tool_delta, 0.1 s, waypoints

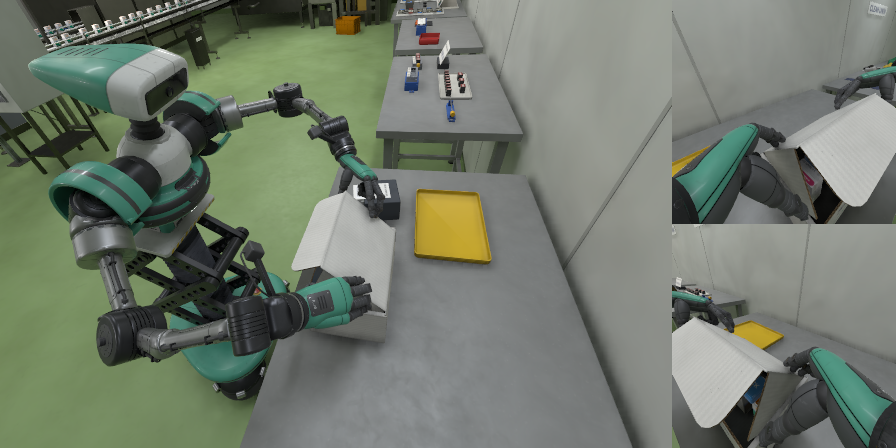R -44 508 355, 3 82 58, 98 -15 16, 95, tips 15 -9 124, 21 103 125, 4 101 125, -13 101 122, -28 102 104. L 7 509 599, -19 82 -54, -83 16 53, 93, tips 15 6 125, 23 -101 126, 6 -101 126, -10 -41 64, -21 -39 58. Base. Camera 684, -5 68 73, 100 8 0

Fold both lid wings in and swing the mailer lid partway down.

R497509465500500500499t500502500i500500500m500499500r500500500l500499500 L494490463500500500502t500501500i500500500r500501502l500500500 B500499501
